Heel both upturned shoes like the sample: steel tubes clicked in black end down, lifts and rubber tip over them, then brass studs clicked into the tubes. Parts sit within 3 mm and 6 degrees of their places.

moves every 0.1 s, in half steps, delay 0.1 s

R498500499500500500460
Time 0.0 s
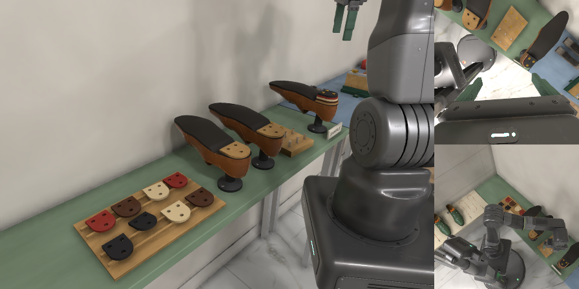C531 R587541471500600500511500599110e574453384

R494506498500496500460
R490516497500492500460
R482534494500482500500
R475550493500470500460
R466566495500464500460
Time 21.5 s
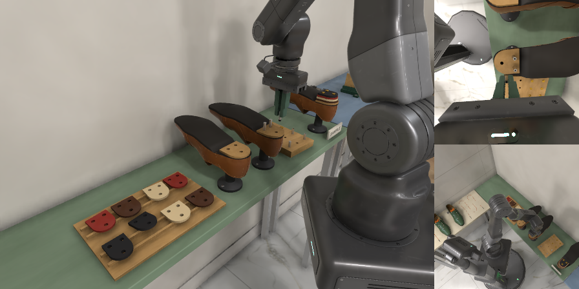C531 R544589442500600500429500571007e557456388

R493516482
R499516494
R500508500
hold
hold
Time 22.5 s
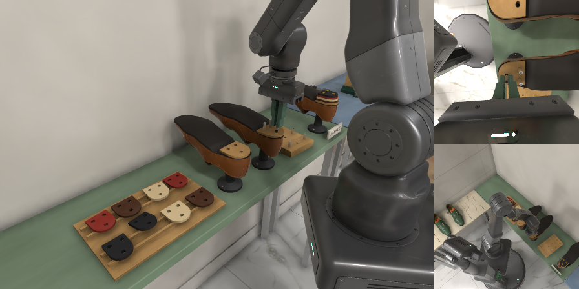C531 R541595437500600500429500571007e554457390

R500516497
R501514498
R501514498
hold
hold
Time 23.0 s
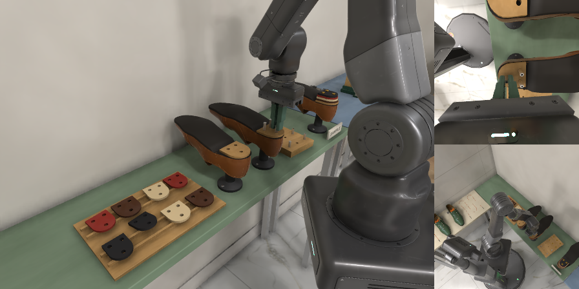C531 R541597437500600500429500570007e553458392

R501504498
R501498498
R501496498
hold
hold
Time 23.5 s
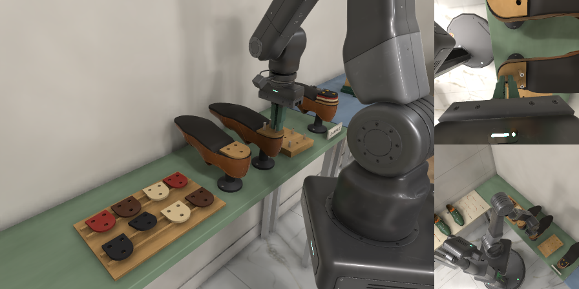C531 R541597437500600500429500571007e553458392

R501498498
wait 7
R501500498500500500513
hold
hold
hold
hold
hold
R500494497
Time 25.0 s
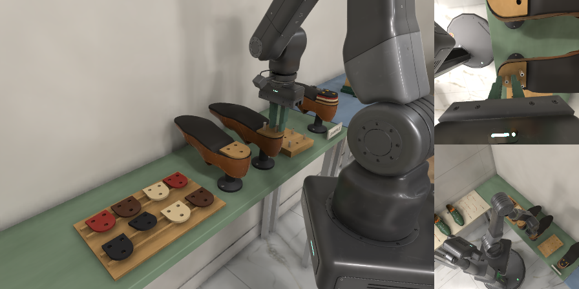C531 R542597437500600500429500571020e553458392

R500482497
R500472503
R511470518
R522476540
R534498564
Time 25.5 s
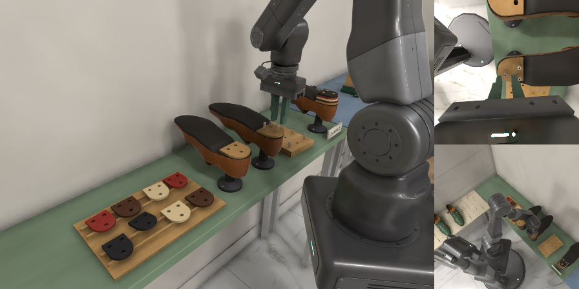C531 R543591440500600500429500571020e556456389

R545520580
R547532586
R547538586
R547544584
R546548581
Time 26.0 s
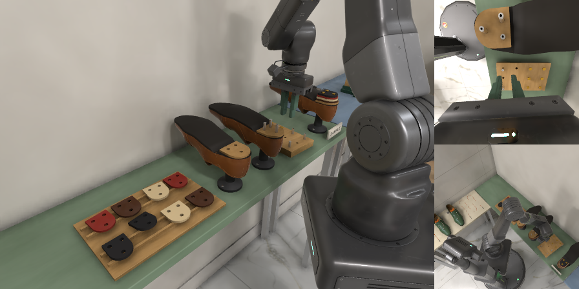C531 R555598462500600499429500571020e557463406

R543548576
R537550566503500500500
R528548549
R519542535
R509534517
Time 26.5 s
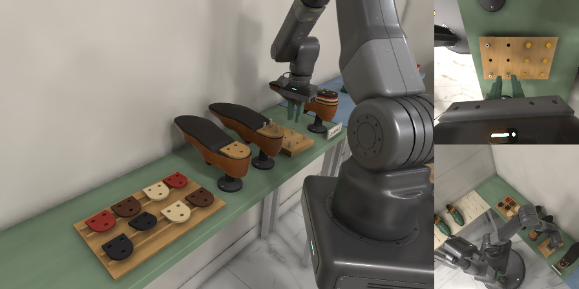C531 R565612480500600500429500571020e560476427

R502526504
R498512499
R500502497
hold
hold
R500514497
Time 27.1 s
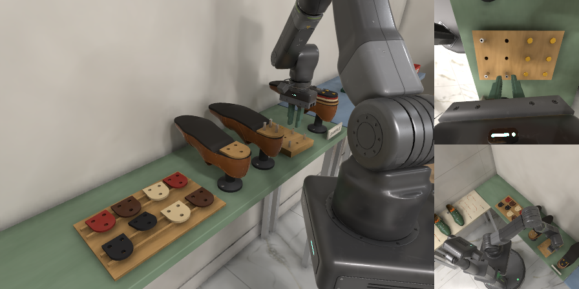C531 R566616482500600500429500571020e560480432

R500528497
R500530500
R500522500
hold
R500502497
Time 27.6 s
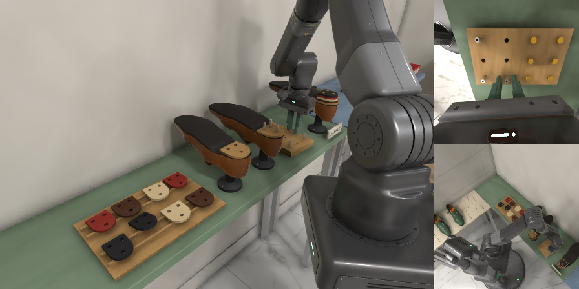C531 R566623482500600500429500571020e559483435

hold
hold
R501498498500500500480
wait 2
R498498499
hold
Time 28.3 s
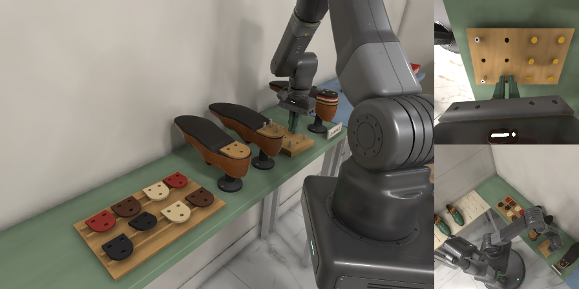C531 R566623482500600500429500571007e559484436

hold
hold
R500488497
R500472497
R496454495
R493440490
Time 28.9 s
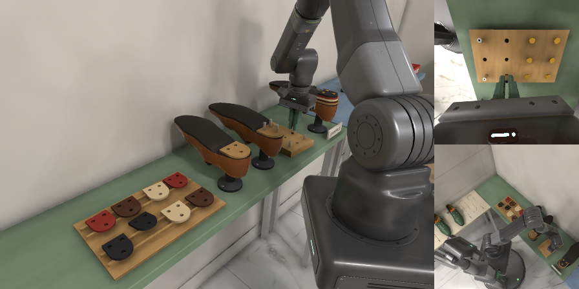C531 R565619481500600500429500571007e559482434

R483428479
R471422465
R458424450
R451430440
R444440435
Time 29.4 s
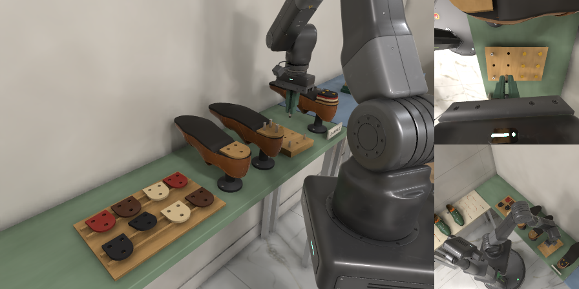C531 R558599473500600501429500571007e559469417

R442448431
R439454428
R437460427
R435468423
R434474422
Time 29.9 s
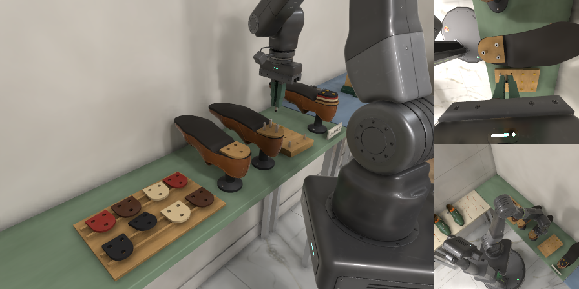C531 R542586453500600501429500571007e556459396

R434478422
R434482422
R432490421
R432498421
R436508426
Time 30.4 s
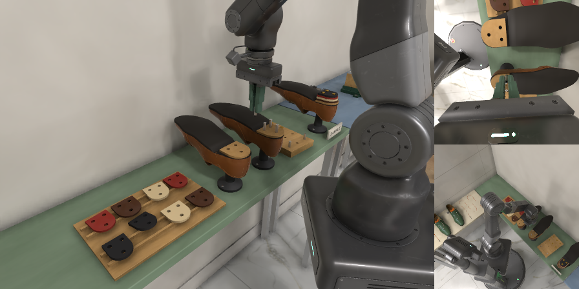C531 R524582432500600501429500571007e555454380

R444518435
R458528450
R473536467
R487536485
R495526496
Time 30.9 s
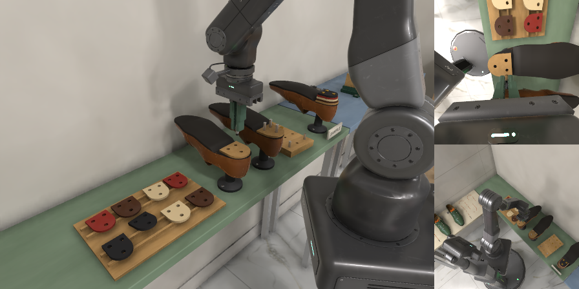C531 R512589418500600500429500571007e549455376

R500514500
R501504498
hold
hold
R500510500
R500520500
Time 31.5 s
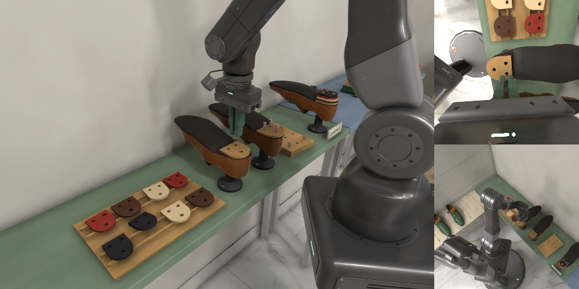C531 R512591418500600500429500571007e545456378

R501520498
R501514498
R501514498
R501516498
R500514500
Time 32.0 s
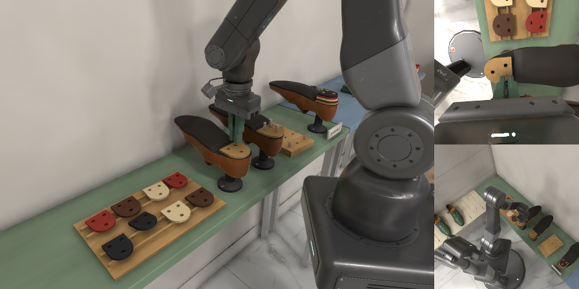C531 R512596418500600500429500571007e541458381

R501514498
R501516498
R501512498
R501504498
R501496498
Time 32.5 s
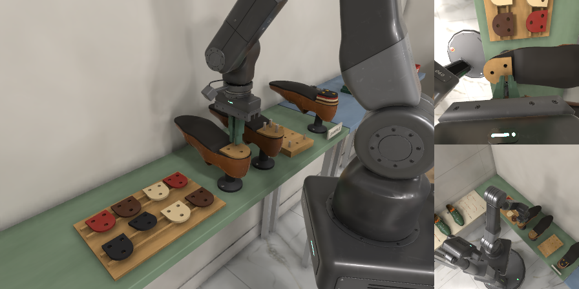C531 R512597418499600500429499570007e540459381

R501494498
hold
hold
R501498498
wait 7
R501500498500500500513
hold
hold
hold
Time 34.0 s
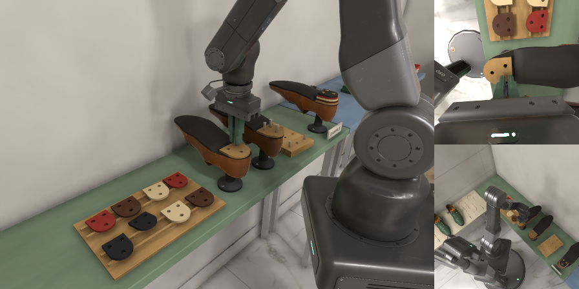C531 R512597418500600500429500571007e540458381

hold
hold
R501494498
R501482498
R502468501
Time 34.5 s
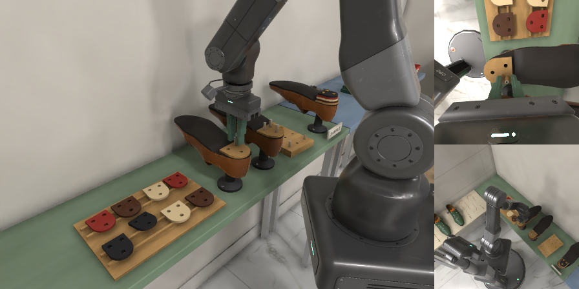C531 R512596418500600500429500571020e541458381

R511458508
R525454519
R549462538
R566474555
R574486564
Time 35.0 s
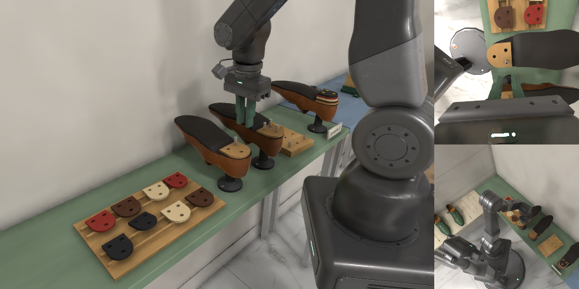C531 R519586425499600500429500571020e551455378

R579498568
R580510566
R580520566
R576530565
R573540563
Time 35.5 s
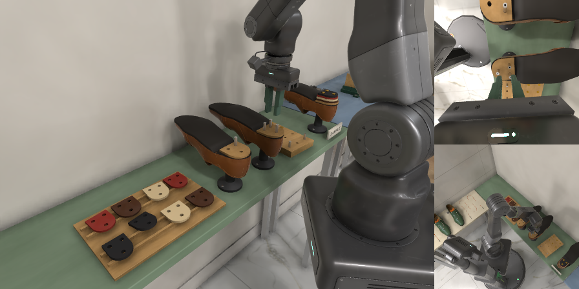C531 R540588443499600500429500571020e556456387

R569554558
R561564552
R548572539
R534574528
R521568516
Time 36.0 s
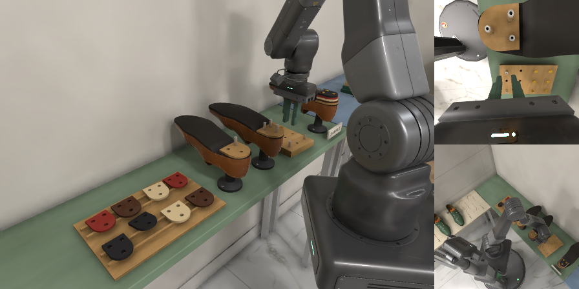C531 R556604457499600499429500571020e556464409

R511558506
R504542501
R501526498
R500512497
hold
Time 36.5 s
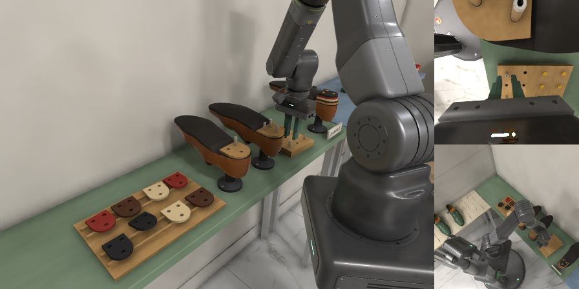C531 R558616459500600500429500571020e554473421

hold
R500502500
R500514500
R498528499
R498528499
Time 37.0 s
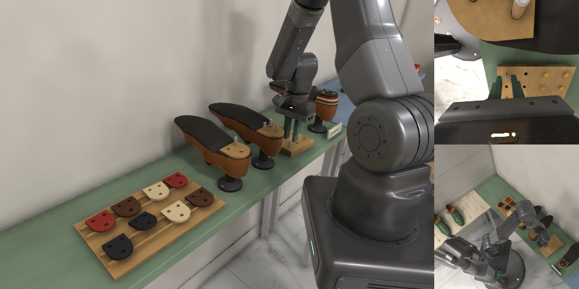C531 R558619459500600500429500571020e553474423

R498522499
R500510497
hold
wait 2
R501500498500500500480
hold
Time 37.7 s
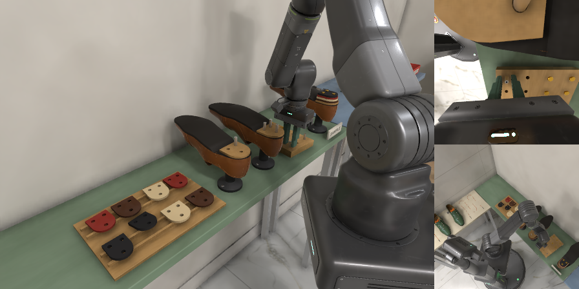C531 R558623459500600500429500571020e552477427

hold
hold
R498498499
hold
R500492500
R501480498
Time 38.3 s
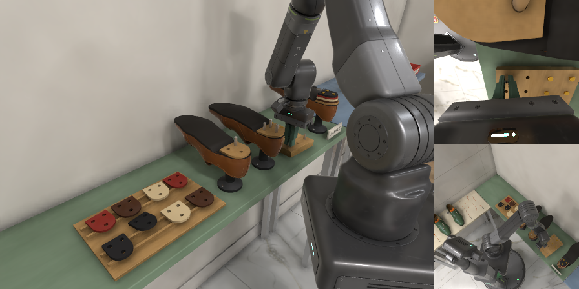C531 R558623459500600500429500571007e552477427

R500464497
R496446495
R490430490
R480416480
R469412469
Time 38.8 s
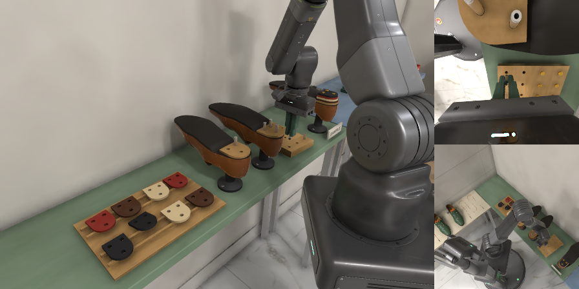C531 R557611458500600500429500571007e554470417

R456416459
R445426453
R438436445
R433446439
R429454435
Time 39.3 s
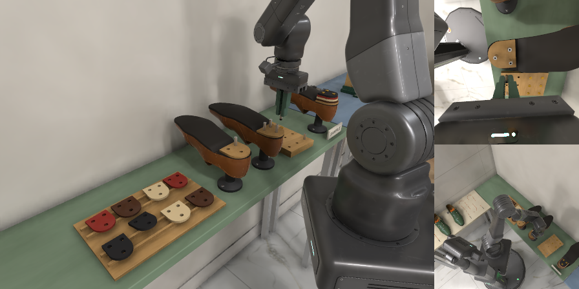C531 R545590447500600500429500571007e556457392

R425464433
R424474432
R422482431
R421492429
R424504432
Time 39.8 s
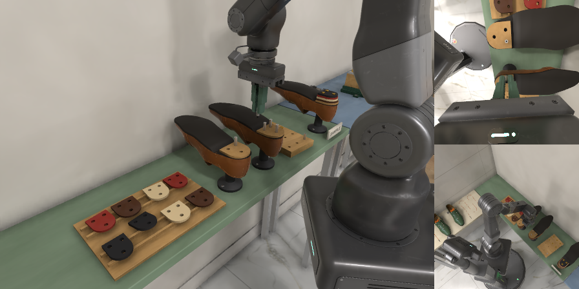C531 R525581429500600501429500571007e557453376

R429518438
R442530451
R460540464
R477540480
R490534493
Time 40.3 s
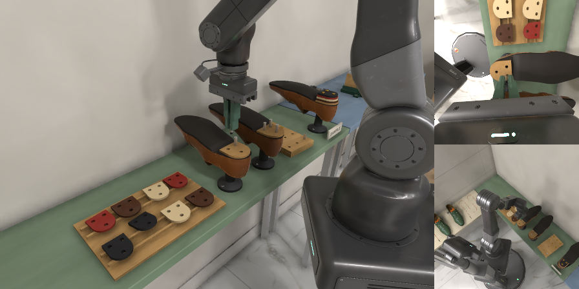C531 R508586414500600500429500571007e548455374

R498522499
hold
hold
hold
R501512498
R503522500
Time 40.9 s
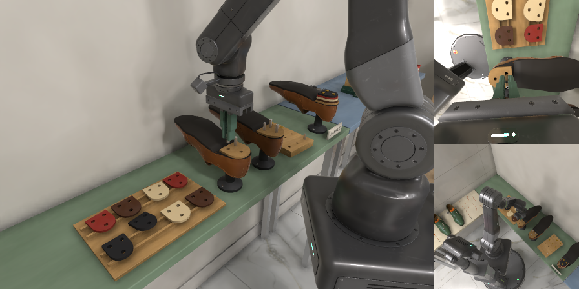C531 R507591413500600500429500571007e543456376

R502520501
R501514498
R501514498
R501514498
R501512498
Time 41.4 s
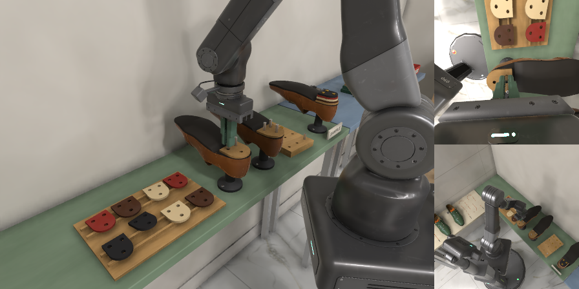C531 R507596413500600500429500571007e539458378

R501514498
hold
R501512498
R501504498
R501496498
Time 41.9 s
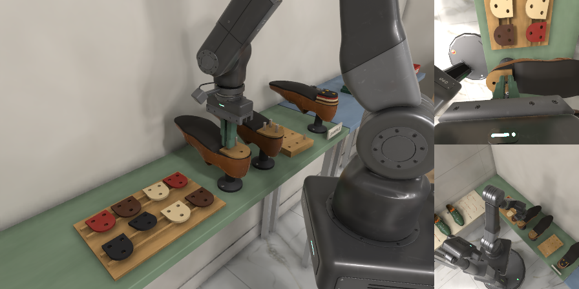C531 R507597413500600500429500570007e538459379

R501494498
hold
hold
R501498498
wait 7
R501500498500500500513
hold
hold
hold
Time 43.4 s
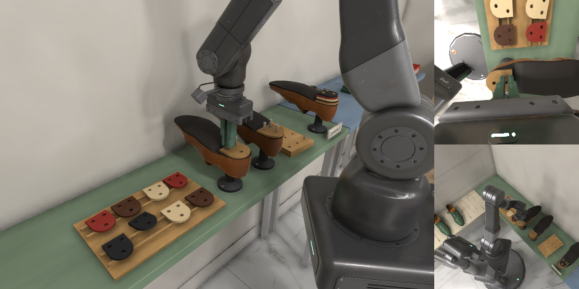C531 R507597413500600500429500571007e538459378

hold
hold
R501494498
R501482498
R503470502
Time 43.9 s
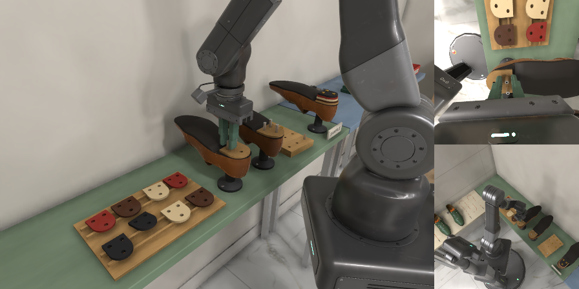C531 R507597413500600500429500571020e539458378

R514460511
R530458523
R550468540
R566480555
R574490564
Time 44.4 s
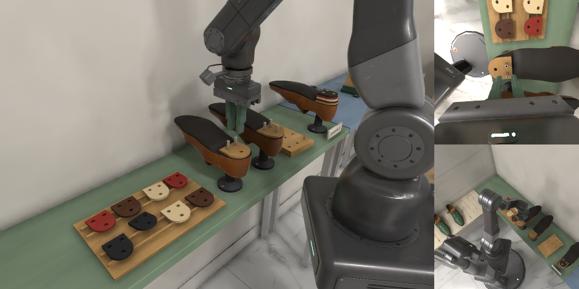C531 R513587419500600500429500571020e549455376

R577498567
R579504568
R580508566
R580512566
R580516566
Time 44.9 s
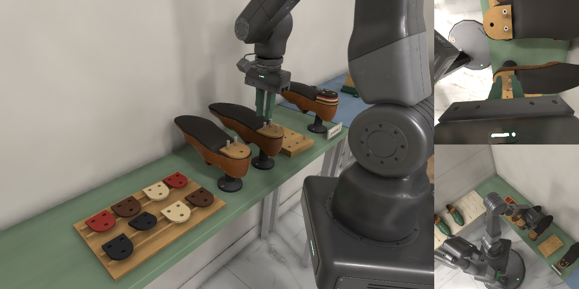C531 R534587437499600499429500571020e555455384

R579520568
R577524567
R576530565
R575536563
R572542560
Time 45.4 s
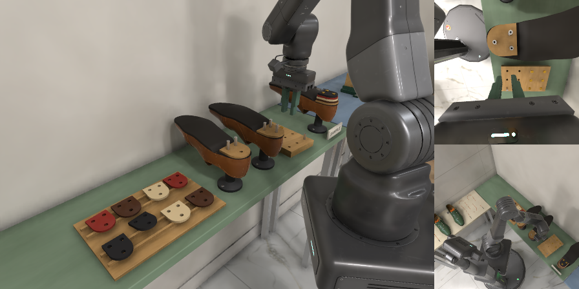C531 R555593455499600499429500571020e559460401

R568548557
R558556549
R545560540
R529558525
R516552512
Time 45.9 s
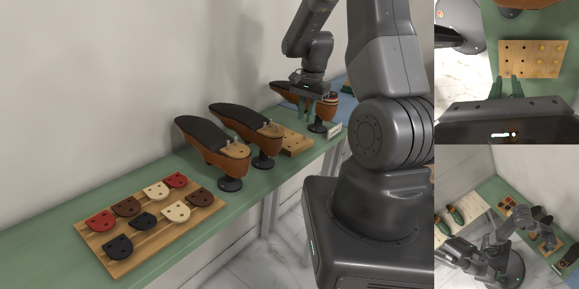C531 R571607470499600499429500571020e564470421

R506538505
R501526498
R500512497
hold
hold
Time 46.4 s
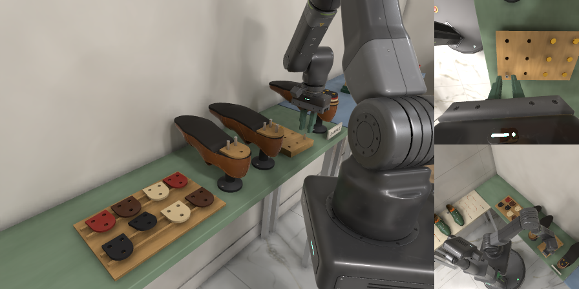C531 R574616472500600500429500571020e564476429

R498502499
R498516499
R500528497
R500528497
R501520498
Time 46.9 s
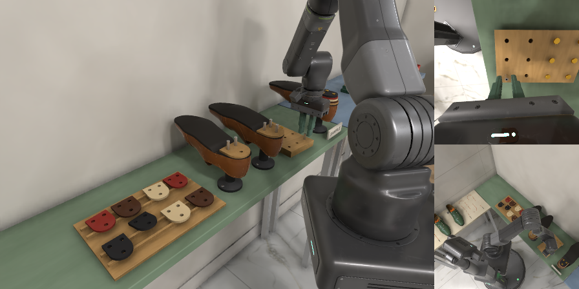C531 R573621472500600500429500571020e564479431

R501510498
R498502499
R498500499
hold
R501498498500500500480
hold
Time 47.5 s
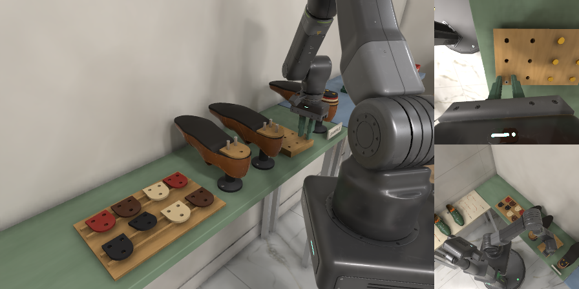C531 R574623472500600500429500571020e563481433

hold
hold
hold
hold
R498498499
R498486499
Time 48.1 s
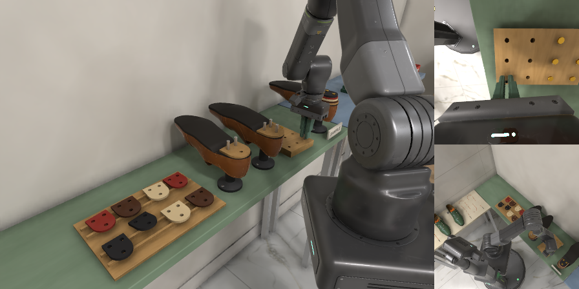C531 R574623472500600500429500571007e563480433

R498470499500502500500
R496454495500512500500
R491442488500522500500
R481432478500532500500
R471426468500536500500
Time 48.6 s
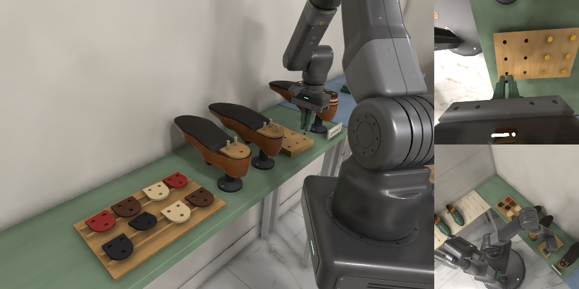C531 R573613471500600500436500576007e564474426

R462430458500538500500
R452436451500538500500
R447444444500536500500
R445450440500536500500
R442458438499538502500
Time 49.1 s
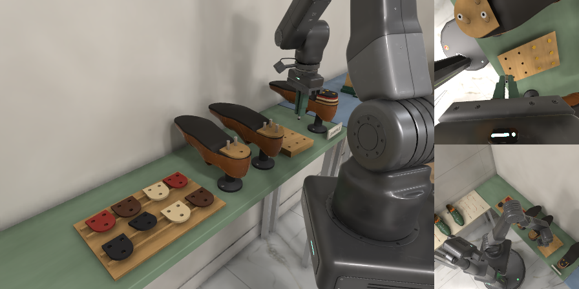C531 R562595460500600501466499594007e561462405

R440462437499538502500
R439466435499538502500
R437472434499538502500
R437476434497538500500
R435480433499538502500
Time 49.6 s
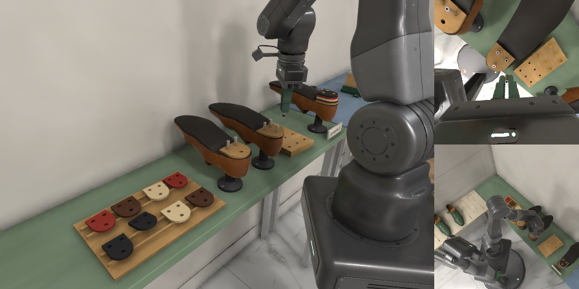C531 R546586442500600501501499600007e560455386

R437484431500538500500
R435488430500538500500
R434494432499538502500
R435500433499538502500
R440510437499538502500
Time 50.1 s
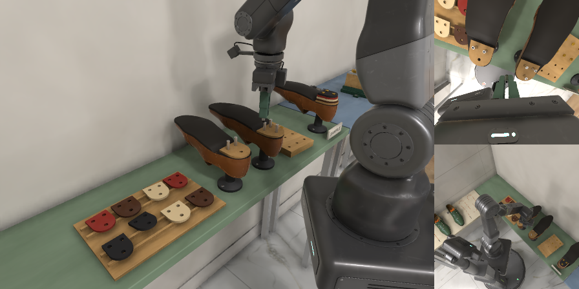C531 R528582424500600501536499593007e560452373

R447518444499538502500
R459528458499536502500
R471534473499534502500
R484534485499526502500
R495528494500514500500
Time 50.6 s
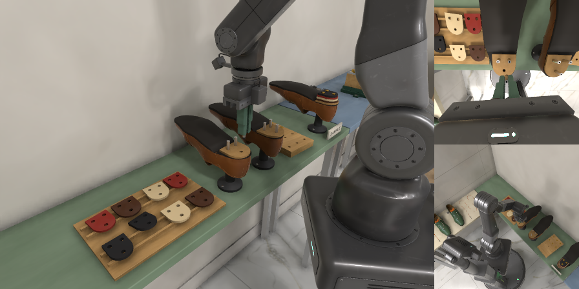C531 R516587411500600500566500575007e552453372

R501516498500506500500
hold
hold
hold
R500510500
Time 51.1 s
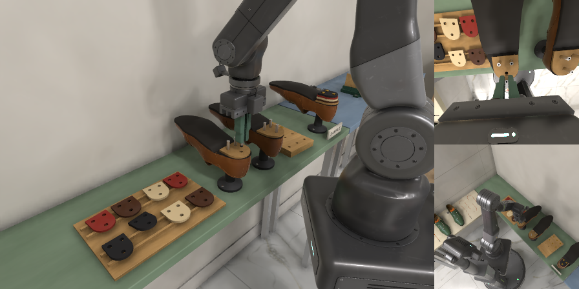C531 R515591410500600500571500571007e549455374

R500520500
R500520497
R501514498
R501514498
R501516498
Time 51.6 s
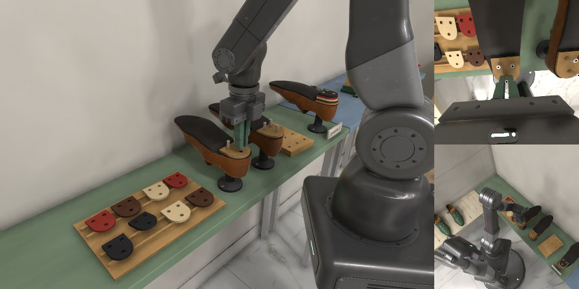C531 R515596410500600500571500571007e545456376

R501514498
R501514498
hold
hold
R501504498
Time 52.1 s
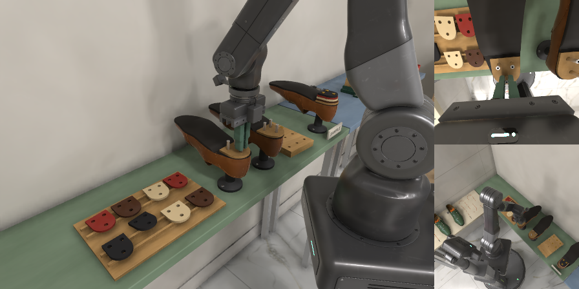C531 R515597410500600500571500571007e543457377

R501496498
hold
R501494498
hold
hold
R501498498
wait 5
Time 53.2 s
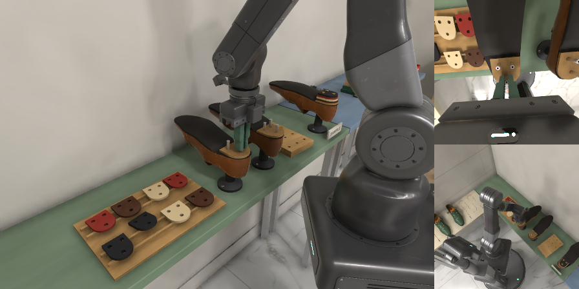C531 R515597410500600500571500571007e543457376

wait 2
R501500498500500500540
R501500498500500500540
R501500498500500500540
R501500498500500500540
R501498498500500500540
R500498500500500500533
hold
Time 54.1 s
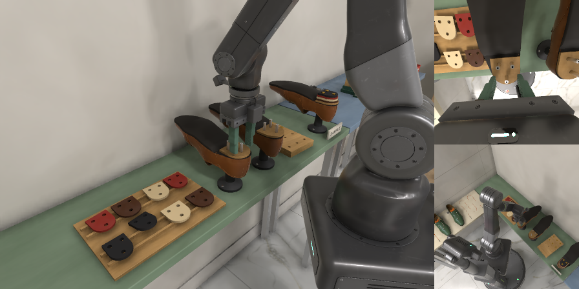C531 R515597410500600500571500571047e543457376

hold
R501500498
hold
R501496498
R501484498
R497470498500504500500
